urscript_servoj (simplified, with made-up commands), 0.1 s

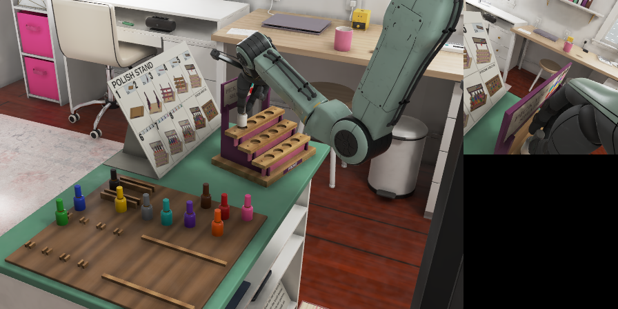R joints 53 9 104 -30 -82 65, 349 -498 188, 20 -16 -97, -46 -89 6, 5, tips 19 43 148, 31 67 150, 8 67 150, -13 52 67. Torso joints 706. Base. Camera 480 900 803, -6 -87 -48, -100 6 2
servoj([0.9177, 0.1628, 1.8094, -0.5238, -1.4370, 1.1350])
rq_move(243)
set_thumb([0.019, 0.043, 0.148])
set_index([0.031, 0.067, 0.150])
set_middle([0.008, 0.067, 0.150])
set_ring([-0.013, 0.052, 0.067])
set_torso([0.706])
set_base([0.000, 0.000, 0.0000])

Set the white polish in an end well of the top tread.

servoj([0.9178, 0.1530, 1.8013, -0.5259, -1.4127, 1.1491])
rq_move(255)
set_thumb([0.021, 0.055, 0.145])
set_index([0.029, 0.058, 0.147])
set_middle([0.007, 0.062, 0.147])
set_base([0.000, 0.000, -0.0005])
